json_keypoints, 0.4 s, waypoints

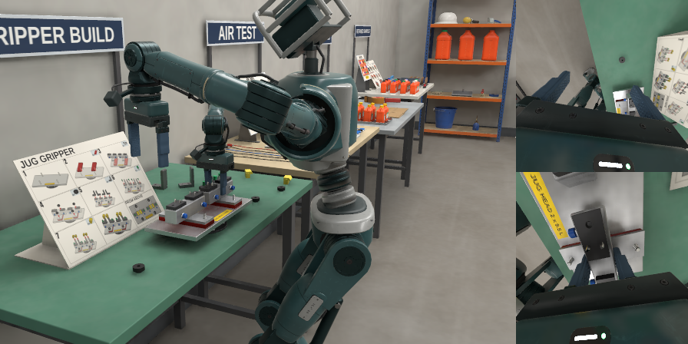R 315 -97 88, -1 -1 -100, 93 -36 0, 40. L 381 383 316, 0 0 -100, 71 -71 0, 110. Base. Camera 65 1425 578, 7 -96 -27, -100 -8 0
{"right": {"points": [316.3, -96.1, 208.3, 287.5, -86.8, 88.3, 343.5, -108.1, 88.2]}, "left": {"points": [380.7, 383.1, 436.1, 426.9, 336.8, 316.4, 335.0, 428.7, 315.9]}, "base": [0.0, 0.0, 0.000]}

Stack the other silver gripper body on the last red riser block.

{"right": {"points": [318.1, -96.4, 205.2, 282.4, -84.8, 85.8, 348.9, -110.0, 84.7]}, "left": {"points": [381.1, 383.2, 435.8, 427.2, 336.9, 316.0, 335.3, 428.8, 315.6]}}
